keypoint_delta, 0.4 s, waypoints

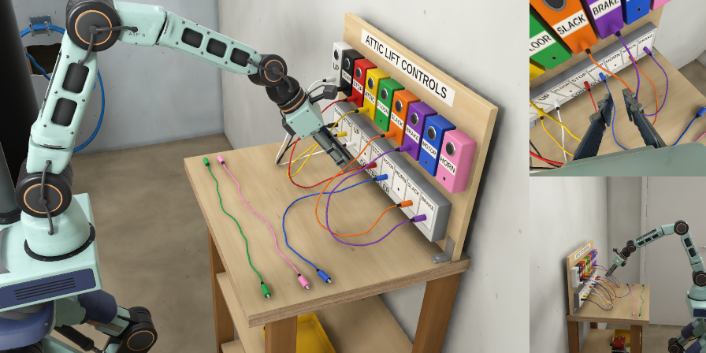R 177 665 1074, 62 78 2, 3 1 -100, 24. Base. Camera 823, 0 55 83, 100 0 0

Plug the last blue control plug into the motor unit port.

R451479466507502446471501443 B500500500
